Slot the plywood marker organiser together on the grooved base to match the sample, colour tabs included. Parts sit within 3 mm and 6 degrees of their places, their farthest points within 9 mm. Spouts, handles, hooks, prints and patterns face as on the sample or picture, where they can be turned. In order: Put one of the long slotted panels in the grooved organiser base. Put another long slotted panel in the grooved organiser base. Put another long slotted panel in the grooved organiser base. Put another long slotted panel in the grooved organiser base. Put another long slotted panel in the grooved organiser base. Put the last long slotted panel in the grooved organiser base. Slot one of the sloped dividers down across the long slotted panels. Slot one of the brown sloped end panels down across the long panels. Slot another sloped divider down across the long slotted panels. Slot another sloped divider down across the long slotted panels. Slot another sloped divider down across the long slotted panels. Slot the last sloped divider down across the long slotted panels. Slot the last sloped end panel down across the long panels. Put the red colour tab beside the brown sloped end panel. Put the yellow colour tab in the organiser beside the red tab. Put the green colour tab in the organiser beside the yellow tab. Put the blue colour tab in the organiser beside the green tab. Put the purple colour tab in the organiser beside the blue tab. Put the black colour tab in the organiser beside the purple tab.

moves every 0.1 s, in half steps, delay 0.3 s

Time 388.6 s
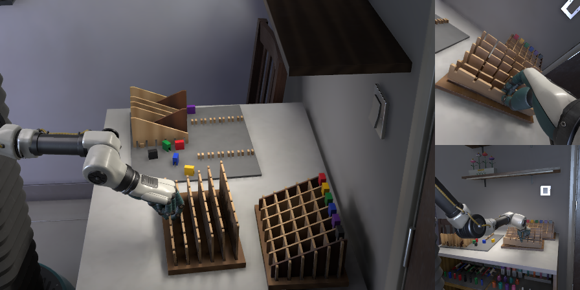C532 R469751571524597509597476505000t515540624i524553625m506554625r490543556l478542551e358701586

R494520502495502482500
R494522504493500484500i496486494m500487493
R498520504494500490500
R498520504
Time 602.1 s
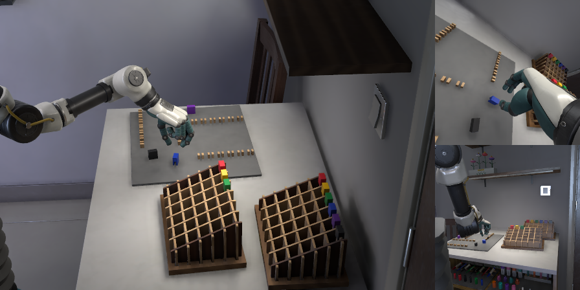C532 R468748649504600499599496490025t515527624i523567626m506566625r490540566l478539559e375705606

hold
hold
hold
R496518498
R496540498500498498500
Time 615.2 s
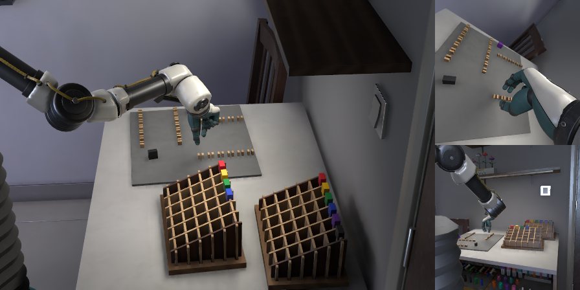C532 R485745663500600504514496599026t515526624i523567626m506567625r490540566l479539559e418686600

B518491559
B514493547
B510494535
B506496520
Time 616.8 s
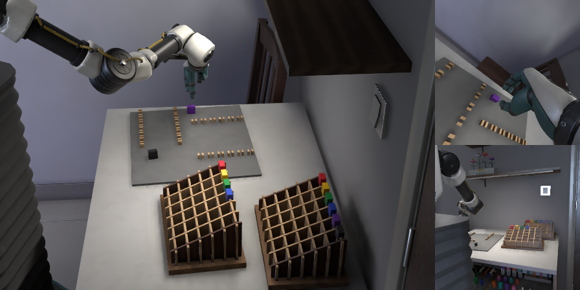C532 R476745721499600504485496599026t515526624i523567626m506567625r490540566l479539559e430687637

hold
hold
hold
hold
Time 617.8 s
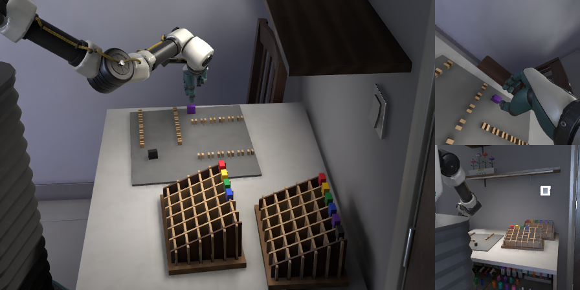C532 R476749723499600504485496599026t515526624i523567626m506567625r490540566l479539559e428688640

R498544500
R498536500
R496520498
hold
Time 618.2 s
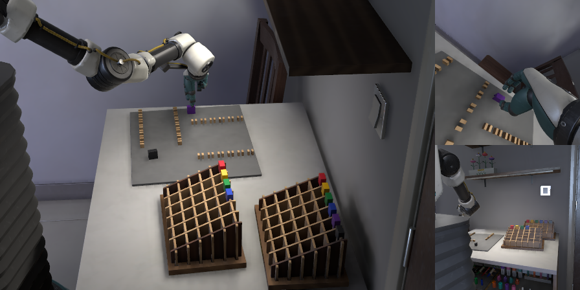C532 R476756723499600505485495599026t515526624i523567626m506567625r490540566l479539559e426688644

R496494498500500498500
hold
hold
R498496498t500504500i500494500m500496500
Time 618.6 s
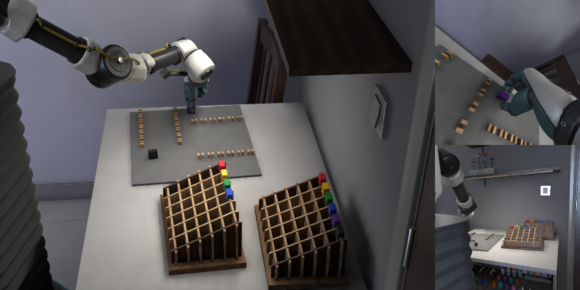C532 R476759723499600505485495599026t515526624i523567626m506567625r490540566l479539559e426688646

R498498498
R498498498t500504500i500494499m500495500
R496498498t500504500i500494499m500495500
R496498498t500504500i500494500m500495500
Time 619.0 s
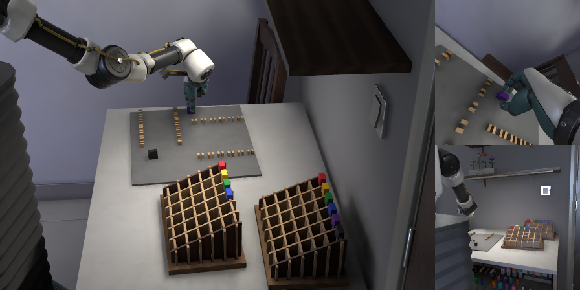C532 R476759723500600505485495599020t515529624i524563626m506564625r490540566l479539559e426688646

Rt500504500i500496500m500495500
R498498498t500499500i500501500m500495500
Rt500504499i500498499m500499499
Rt501511497i499495498m500497498r500500498l500501498
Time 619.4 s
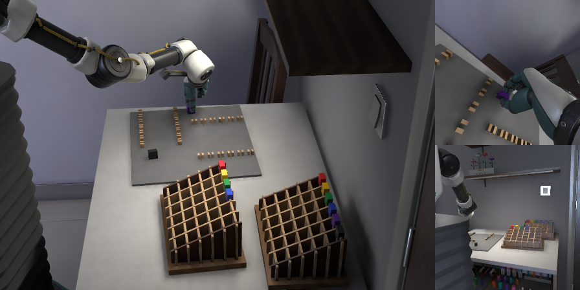C532 R476759723500600505485495599011t515532625i524557626m506559625r490540566l479539559e425688647

R496492498t502518494i499492497m500495497r500500497l500500497
R496482498i498492497m499494497l501500497
R498468498t502517494i498491497m499493496r500500497l501500497
R500450496500502500500t502516495m499492497r500500497
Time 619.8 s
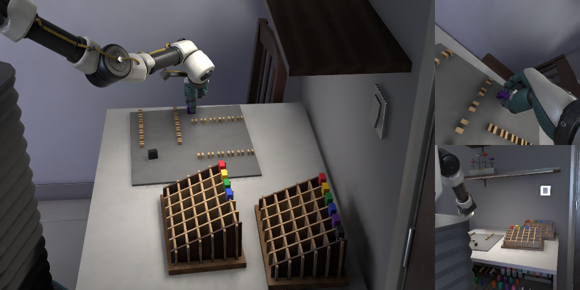C532 R476760723500600505485495599009t515533624i524557625m507558625r490540564l479539558e425688647

R502436496500506500500m500493497l500500498
R510436496500518500500r500500497l500500498
R522442495500528500500
R528452495500534500500r500501497l500501498
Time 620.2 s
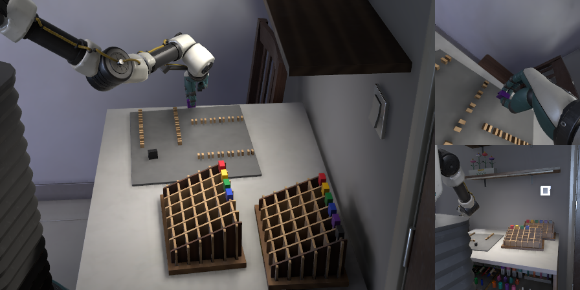C532 R477751723500600505487495599009t515534624i523557625m506558625r490540561l479539555e428688641

R528458495500536500500
R526462495502536500500
R526462495502534500500r500501498l500501499
R528464495500534500500
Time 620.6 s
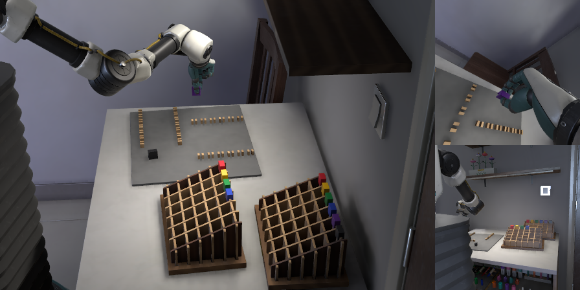C532 R483741722501600504510496599009t515534624i523557625m506558625r490541558l479540552e430687634

R528462495498536500500
R528462495500536498500r499501499l500501499
R528462495500536498500
R528462495500536500500
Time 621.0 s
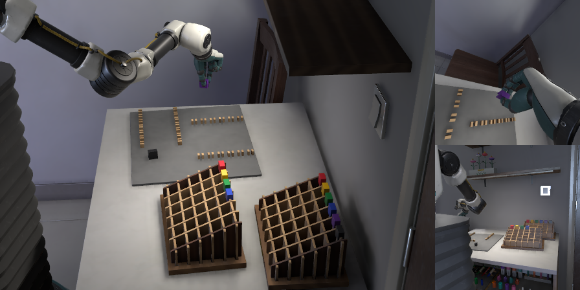C532 R489734721502600504534495594009t515534624i523557625m506558625r490542556l478541551e431686632

R526462497500534500500
R522470497500528500500
R516478497500522500500
R508486498
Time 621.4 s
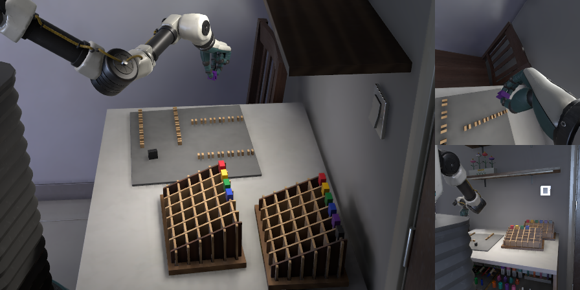C532 R495726720503600504557495582009t515534624i523557625m506558625r490542556l478542551e432685634

R500492498498504498500
hold
R496496498500500500500
hold
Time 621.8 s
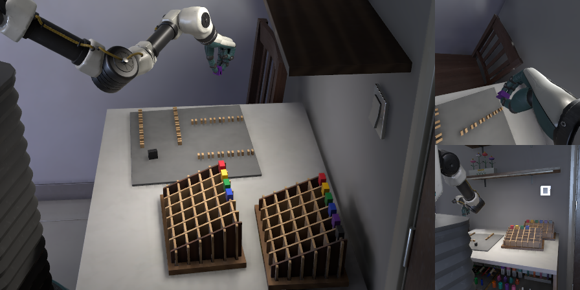C532 R498724720504600503565495576009t515534624i523557625m506558625r490542556l478542551e432685636

hold
hold
hold
R496496500
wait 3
B499500496
B495500484
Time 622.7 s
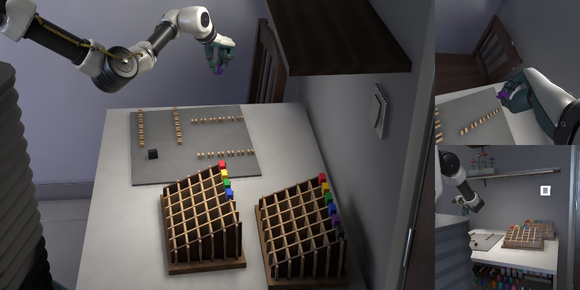C532 R498724720504600503565495576009t515534624i523557625m506558625r490542556l478542551e432685636

B491500466
B486500450
B483500438
B481500433
B481500433
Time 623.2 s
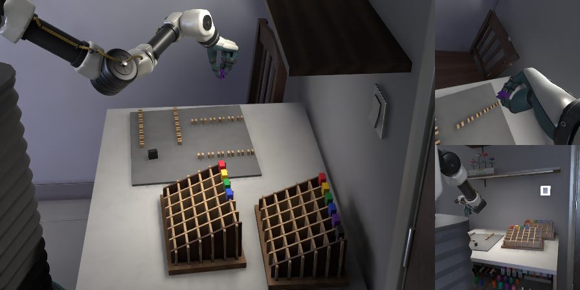C532 R503724706504600502570496571009t515534624i523557625m506558625r490542556l478542551e431685622

B483500439
B486500451
B491500465
B496500482
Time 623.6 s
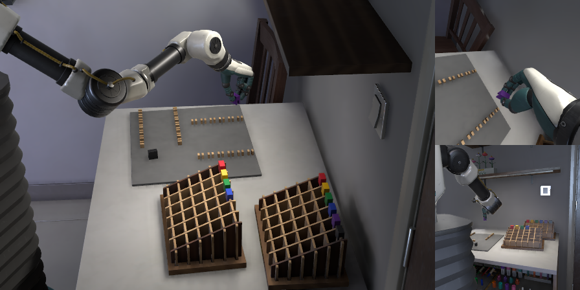C532 R512724661504600502582495556009t515534624i523557625m506558625r490542556l478542551e426685594

B497499489
B495498480
B490496462
B486495446
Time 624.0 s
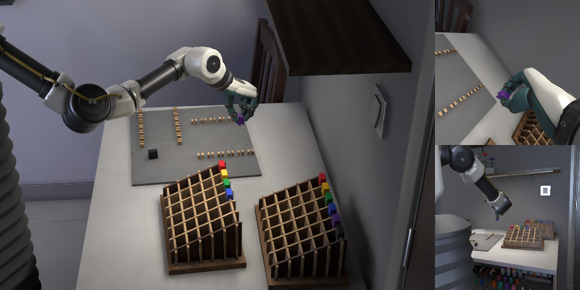C532 R513723641505600502587495549009t515534624i523557625m506558625r490542556l478542551e423685585

B483494437
B482494433
B483494436
R496498508 B485495442
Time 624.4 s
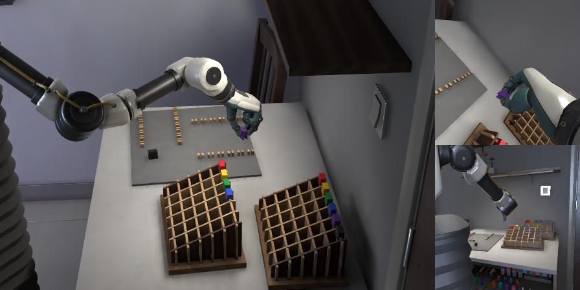C532 R515724613504600501593496538009t515534624i523557625m506558625r490542556l478542551e416685563

B488496454
B493497471
B498499488
hold
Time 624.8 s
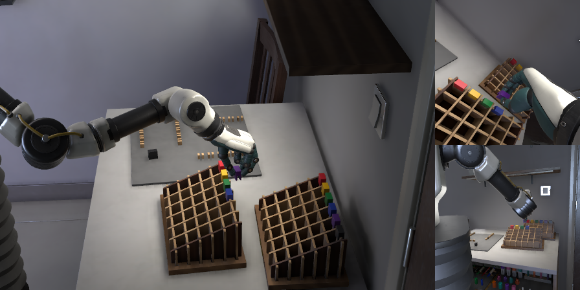C532 R508724569505600500598495520009t515534624i523557625m506558625r490542556l478542551e404685542

hold
hold
hold
hold
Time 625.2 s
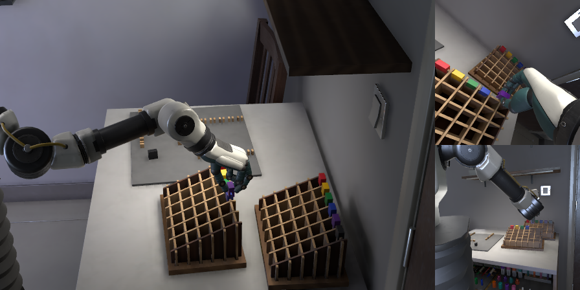C532 R507724562505600500598495517009t515534624i523557625m506558625r490542556l478542551e402685539

hold
hold
hold
R498498502
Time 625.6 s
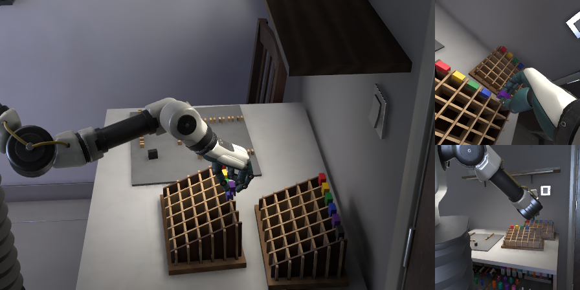C532 R507724562505600500598495517009t515534624i523557625m506558625r490542556l478542551e402685539

R498512498502504500500
R498524494504506500500
R496530496
R498522500500502498500
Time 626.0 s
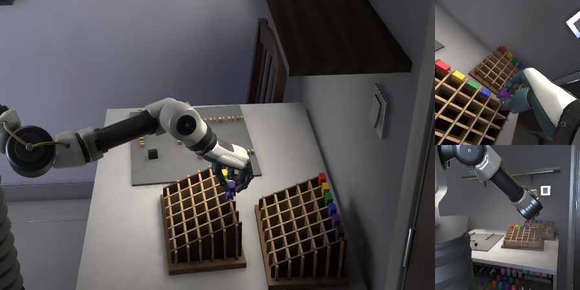C532 R507725562505600500599495516009t515534624i523557625m506558625r490542556l478542551e402685540

R496512500
hold
R496496500t501516495m499494498r500501500
hold
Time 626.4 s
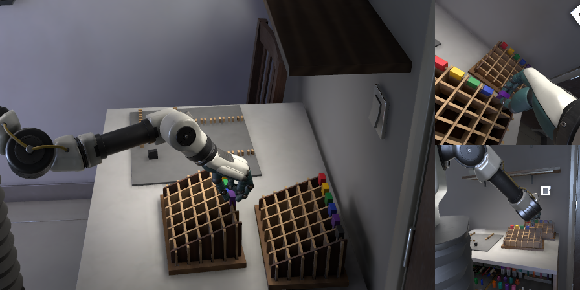C532 R507730562505600501599495514009t515534624i523557625m506558625r490542556l478542551e401687541

hold
hold
hold
R498498500502500500500
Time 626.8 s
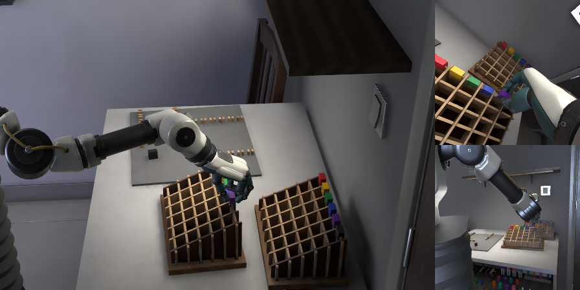C532 R507730561505600501599495514009t514534624i523557625m506558625r490543556l478542551e401687541

R498502500
R498504498502502502500
R498506500
R498506500500500500500
R496506502
